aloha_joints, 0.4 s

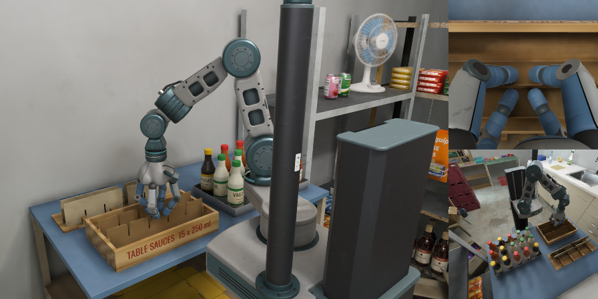R joints 21 -73 8 127 0 44 6, 400 179 97, 0 1 -100, 70 72 1, 26, tips 0 -22 157, 23 0 158, 0 22 157, -23 0 157. Torso joints 590. Base. Camera -469 641 613, 73 -60 -32, -63 -78 1
[0.374, -1.281, 0.142, 2.214, -0.005, 0.777, 0.107, 0.16, 0.000, -0.022, 0.157, 0.023, 0.000, 0.158, 0.000, 0.022, 0.157, -0.023, 0.000, 0.157, 0.590, 0.000, 0.000, 0.000]

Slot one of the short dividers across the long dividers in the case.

[0.338, -1.183, 0.137, 2.045, -0.017, 0.960, 0.056, 0.13, 0.000, -0.018, 0.157, 0.019, 0.000, 0.158, 0.000, 0.018, 0.157, -0.019, 0.000, 0.157, 0.590, 0.000, 0.000, 0.000]
